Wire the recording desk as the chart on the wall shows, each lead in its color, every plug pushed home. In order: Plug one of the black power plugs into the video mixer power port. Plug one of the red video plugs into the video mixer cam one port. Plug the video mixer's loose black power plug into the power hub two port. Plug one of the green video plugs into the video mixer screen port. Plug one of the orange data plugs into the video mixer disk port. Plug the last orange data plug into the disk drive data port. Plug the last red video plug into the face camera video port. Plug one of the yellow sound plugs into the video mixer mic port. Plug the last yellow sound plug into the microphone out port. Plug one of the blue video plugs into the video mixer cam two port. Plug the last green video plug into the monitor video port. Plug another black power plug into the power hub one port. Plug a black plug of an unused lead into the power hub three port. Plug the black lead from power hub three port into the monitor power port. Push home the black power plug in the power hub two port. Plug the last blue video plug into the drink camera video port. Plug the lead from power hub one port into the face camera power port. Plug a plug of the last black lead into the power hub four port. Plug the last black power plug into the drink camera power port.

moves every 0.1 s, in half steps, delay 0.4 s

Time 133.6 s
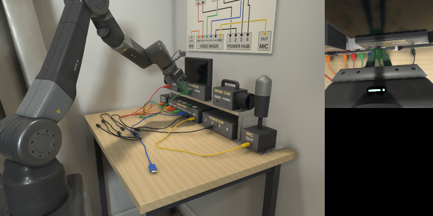C516 R527557520553581527546500411020e445468440

R516504508
R507500502502500499500
R498498497501500502500
R496498495
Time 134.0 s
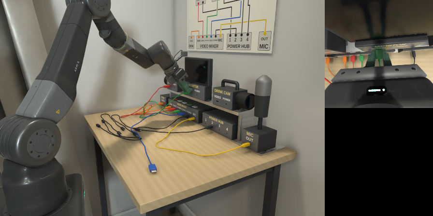C516 R529557521553580527546500411020e447469442

R498498497500500500500
hold
hold
R496498495
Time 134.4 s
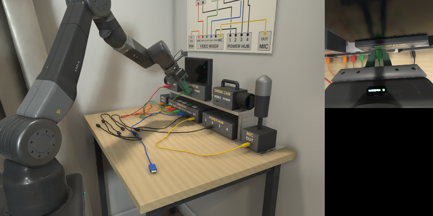C516 R529557521553580527546500411020e447469441

hold
R493498495
hold
hold
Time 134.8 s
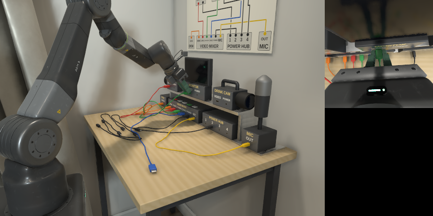C516 R529557521553580527546500411020e446469441

R493498495498500501511
hold
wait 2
R498496497
hold
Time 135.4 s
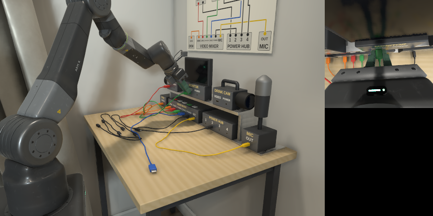C516 R528557521554580527546500411020e446469441

R492492493
R476480486
R459468477501504502495
R445462469501510502500
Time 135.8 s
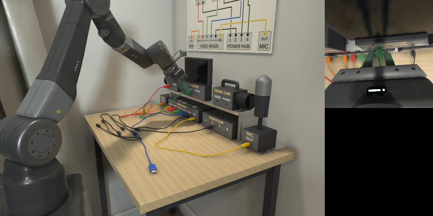C516 R528557521553580527546500411031e446468441

R437470466498522501500
R433488464498540504500
R429504462499554506500
R422508457498562507500
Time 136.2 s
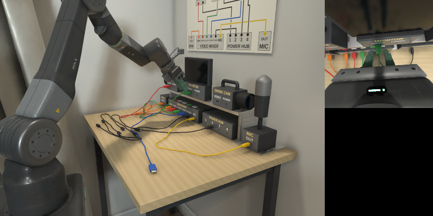C516 R523554518553581527545500411031e443465437

R417512453499568508500
R416522452501570507500
R416534452501570507500
R416546452502568509500
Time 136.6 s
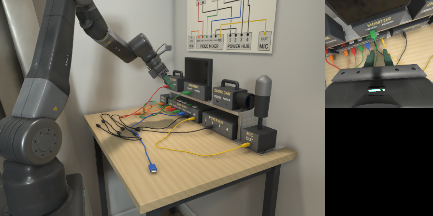C516 R509551511556582511519501402026e435461434

R416556452502568509500
R416566452503568508500
R422566457505564506500
R433556461505554506500
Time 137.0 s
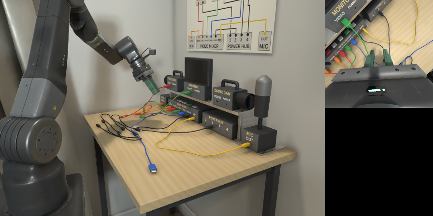C516 R491555501550585484468501405026e429462437

R451546470504540505500
R467538480502526503500
R483528491500516503500
R493518495
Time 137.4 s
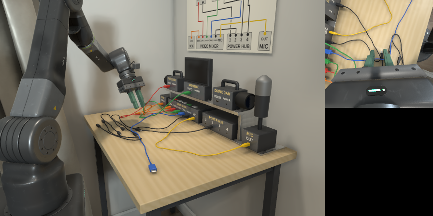C516 R473569491533588466427501432026e426464441

R499510498
hold
hold
R500498497
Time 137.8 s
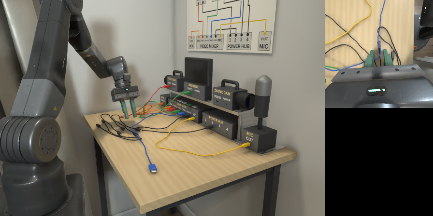C516 R465577486523589461414500449026e425466444

hold
hold
hold
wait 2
R502500499
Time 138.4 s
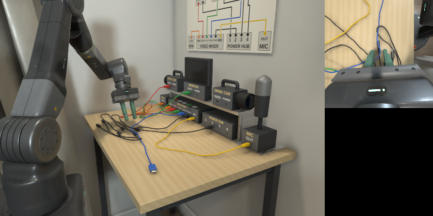C516 R465578486523589460413500450026e426466445

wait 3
R514504499502490499494
R530508499502478499500
R543514499500468500500
R548518503500464500500
R540528502500470500500
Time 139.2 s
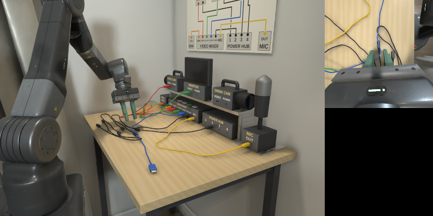C516 R466579486523589460413500450026e426467445

R523536500500480500500
R510538500
R503536498
R498528501
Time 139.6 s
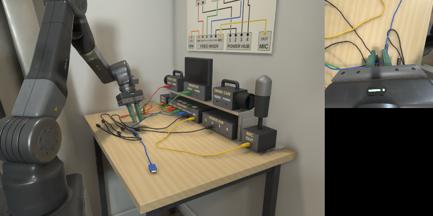C516 R474582487531589466426500432020e428467445

R494518505
R486508511
R480502516
R476502519
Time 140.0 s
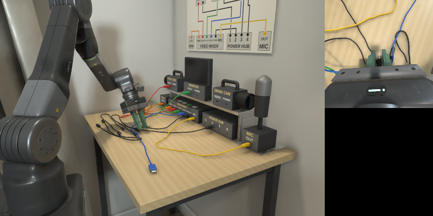C516 R477590487533589469432500426020e430471450

R475502517
R478502515
R480502513501498502480
R483502511
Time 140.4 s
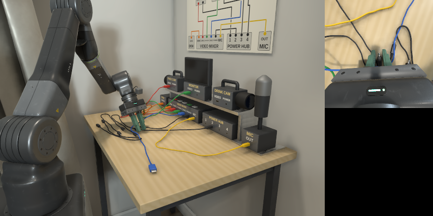C516 R475592490534589469432500426020e429472452

hold
hold
hold
hold
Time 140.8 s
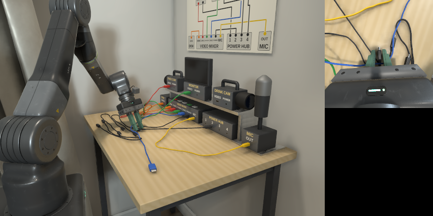C516 R472592493535588469432501427020e427473454

hold
hold
R492480499
R493458498501498504500
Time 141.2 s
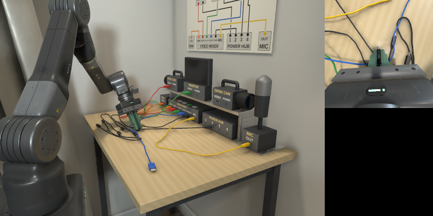C516 R472592493536588469432501426011e427473454

R509434495501492502500
R529422495501484502500
R553418493500472500500
R574424490500460500500
R578442489500456500500
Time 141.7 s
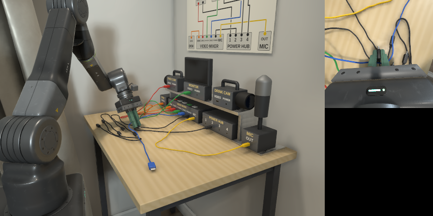C516 R471588494534589470433500426011e426471451

R571462490499460498500
R553482493499470498500
R541494493502478499500
R542498495502476499500
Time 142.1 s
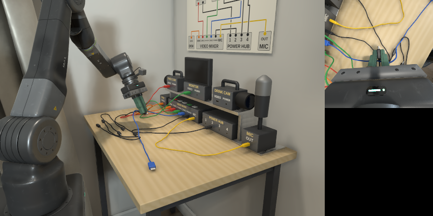C516 R481571492539589478450500413011e428463439

R551498493500470500500
R559498491500468500500
R559498491502468499500
R548498493502474499500
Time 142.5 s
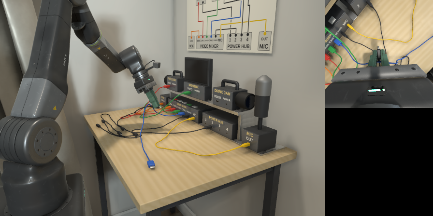C516 R494567491543589487472500404011e432461434

R536500494500478500500
R543506494500474500500
R559518491502468499500
R574542490502460499500
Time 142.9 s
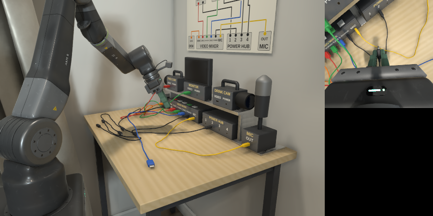C516 R506567490545589498495500400011e437461431

R581564489500454500500
R575568494500462500500
R563560499500472497500
R544544504500484497500
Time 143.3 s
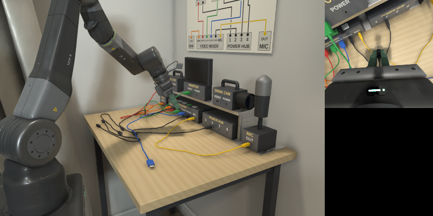C516 R517569489544589507516500401011e442461430

R531530506500494500500
R518516506
R508508504
hold
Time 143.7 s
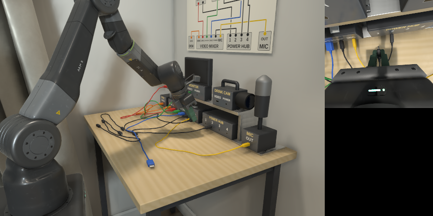C516 R533583488541589519543500410011e456469435

hold
hold
hold
hold
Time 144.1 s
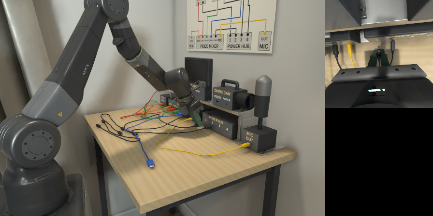C516 R538587490540589520545500411011e460473438

R510498503502498499500
R518498506
R519500508
R515498506
R512496503
R515500506500500497500
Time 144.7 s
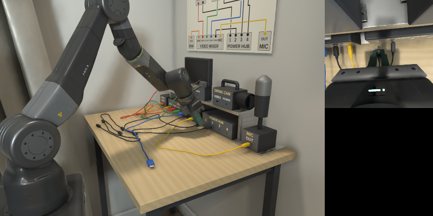C516 R539587491541589521546500411011e461473438

R519502508502500496500
R520502509503500495500
R520504509
R512502506
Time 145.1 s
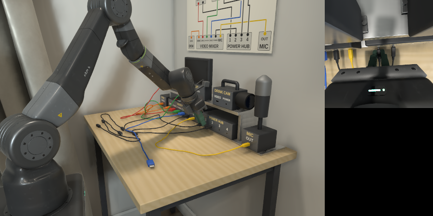C516 R542587492540589521546500411011e462475439

R507502502502500499500
R502500499500500500500
R500500497
hold
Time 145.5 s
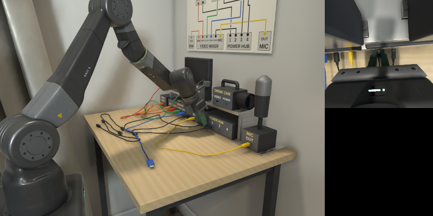C516 R543587493541589521546500411011e463476440

hold
R498500497
R496500495
hold
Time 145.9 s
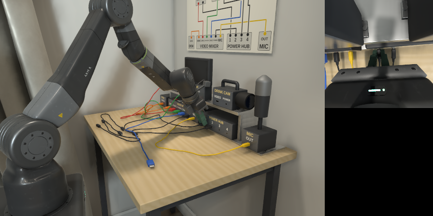C516 R543587493541589521546500411011e463475439

hold
R496500495501500502511
hold
R496500495498500501500
hold
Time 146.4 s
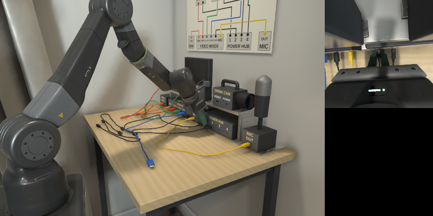C516 R543587493542588521546500411011e463475439

hold
hold
R493488495
R483474491
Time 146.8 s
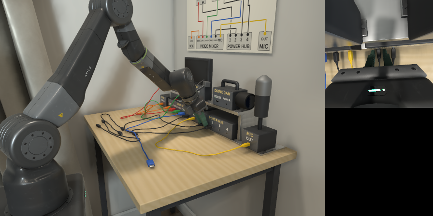C516 R543588492541589521546500411022e463475439

R469458486500504500503
R458446485500510500500
R449446487500518500500
R441452490500528500500
R439458494500534500500
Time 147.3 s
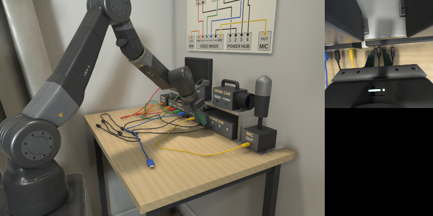C516 R541585492541589521546500411022e461473438

R438462496500536500500
R437468494500536500500
R437474494500536500500
R438484493501538502500
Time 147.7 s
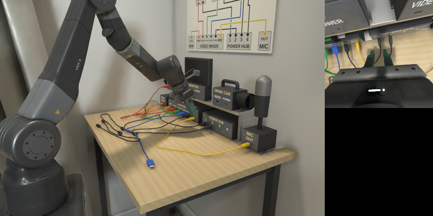C516 R530574489543589515533500406025e451466432

R437492494501538502500
R437496494498536501500
R437498494498536501500
R437498494500536500500
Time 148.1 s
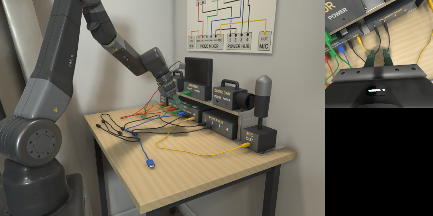C516 R517567488546589503507500400025e442462430

R438498496500536500500
R438500493501536502500
R438500493501536502500
R437502494500538500500
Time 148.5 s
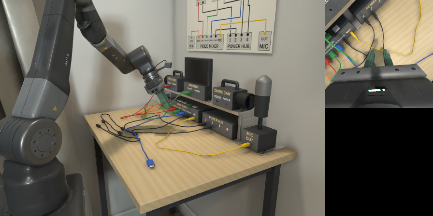C516 R503566487545589490478500402025e436461432

R438508496498538501500
R438514496500536503500
R438518493501536502500
R438522493500536500500
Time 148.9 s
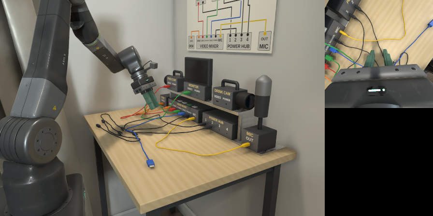C516 R490566486541589479453501412025e431461433

R441526496500534500500
R446526497500530500500
R458524495501526502500
R472522497501518502500
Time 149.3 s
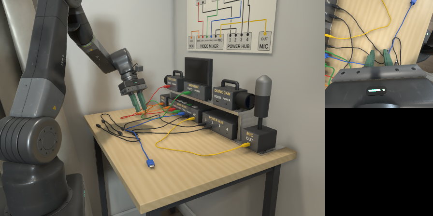C516 R476569485533589468430500429025e427462437

R488520497
R496514498
R499508498
hold
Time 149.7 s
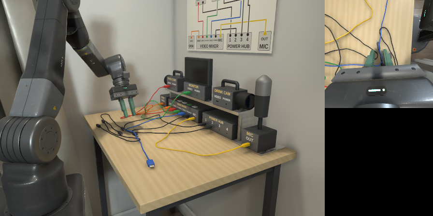C516 R464575485525589462415501447025e424464441

hold
hold
R497498500500492500500
R494496505500482500500
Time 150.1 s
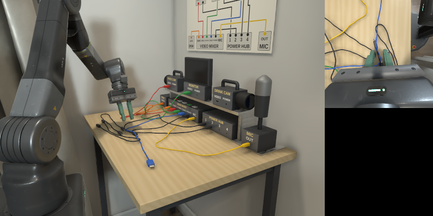C516 R462578485523589461414500450025e424465443

R486496511500466500500
R481498518500452500500
R478496520500442500500
R475496523500436500500
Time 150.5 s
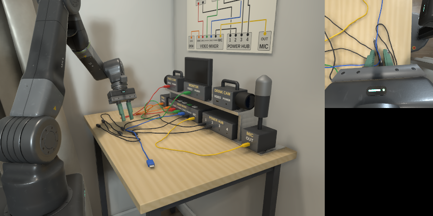C516 R462578485525589462416500446025e424465443

R473496524500432500500
R476498524500432500500
R476498524501432502500
R476498524501432502500
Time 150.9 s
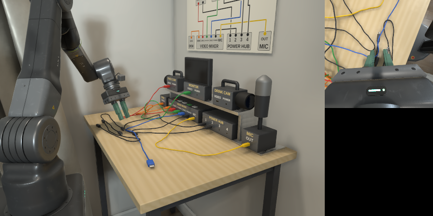C516 R458578489537589473442500419025e419463441

R473496524501432502500
R475496523500432500500
R476496524500432500500
R476498524501434502500
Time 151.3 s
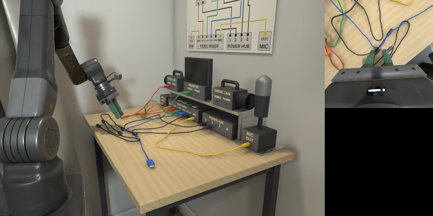C516 R452578495545589495490500400025e414461436

R474496525501434502500
R476496524500432500500
R476498524500432500500
R476496524501432502500
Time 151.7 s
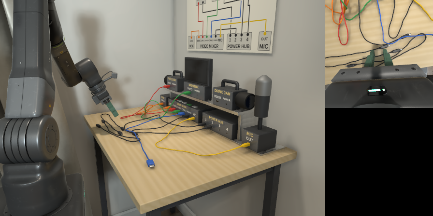C516 R446577501542589518541499409025e413458430

R475496523501436502500
R477496523502440499500
R481498521500442500500
R481498518500444500500
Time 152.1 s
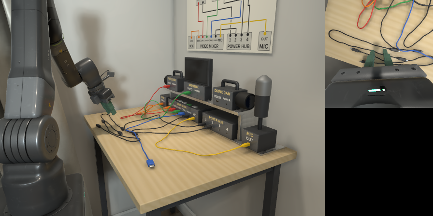C516 R441577506527589536581499441025e414456426

R479498519500444500500
R478498520500440500500
R476496521500438500500
R479496519500446500500
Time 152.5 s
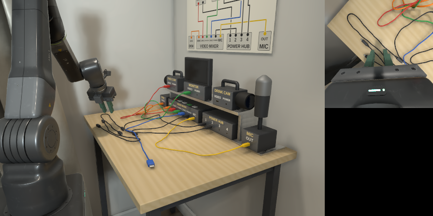C516 R436576511508589545598500482025e415456425

R481498515500456500500
R487506510500468500500
R494512505500478500500
R498512501
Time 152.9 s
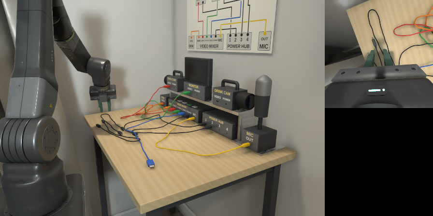C516 R431576516489589544597500525025e418457427

R500510497
R500504497
hold
hold
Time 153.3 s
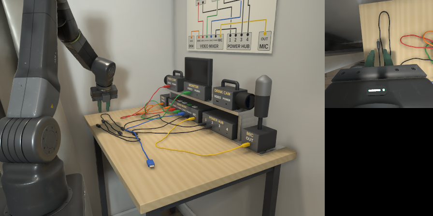C516 R428578519480589541589500545025e420459432

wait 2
R495516507
R490532513500498500500
R486544518
R488546520
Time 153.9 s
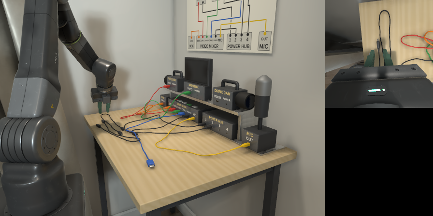C516 R429579518480589541589500545025e420459433

R490538516
R493526511
R497514505
R498506501
